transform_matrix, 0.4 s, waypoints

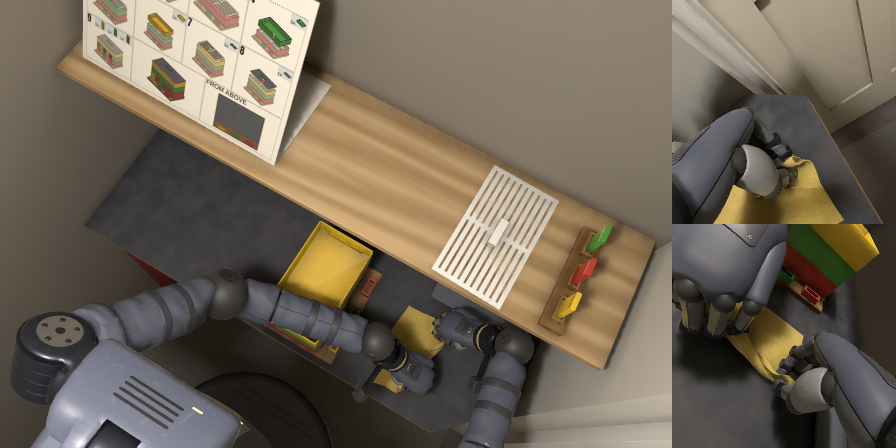R 504 -299 737, -1 -3 -100, 10 99 -3, 0, tips 16 44 121, 21 58 124, 4 58 124, -12 56 122, -28 58 110. L 370 -270 736, 0 -2 -100, -4 100 -2, 0, tips 14 -31 124, 21 -45 124, 4 -45 124, -12 -47 122, -28 -49 109. Base. Camera 160 -166 2115, 31 16 -94, 51 -86 3
right matrix: -0.995 0.098 -0.007 0.504 0.098 0.995 -0.026 -0.299 0.004 -0.027 -1.000 0.737; gripper: 0.000; thumb: 0.016 0.044 0.121; index: 0.021 0.058 0.124; middle: 0.004 0.058 0.124; ring: -0.012 0.056 0.122; little: -0.028 0.058 0.110
left matrix: -0.999 -0.042 -0.002 0.370 -0.042 0.999 -0.015 -0.270 0.003 -0.015 -1.000 0.736; gripper: 0.000; thumb: 0.014 -0.031 0.124; index: 0.021 -0.045 0.124; middle: 0.004 -0.045 0.124; ring: -0.012 -0.047 0.122; little: -0.028 -0.049 0.109
base: 0.000 0.000 0.000

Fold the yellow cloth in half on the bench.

right matrix: -0.995 0.098 -0.007 0.504 0.099 0.995 -0.024 -0.299 0.005 -0.025 -1.000 0.736; thumb: 0.016 0.046 0.121; index: 0.021 0.057 0.123; ring: -0.012 0.057 0.122; little: -0.027 0.059 0.110
left matrix: -0.999 -0.043 -0.003 0.370 -0.043 0.999 -0.015 -0.269 0.003 -0.015 -1.000 0.734; thumb: 0.016 -0.041 0.121; index: 0.020 -0.041 0.122; middle: 0.004 -0.043 0.124
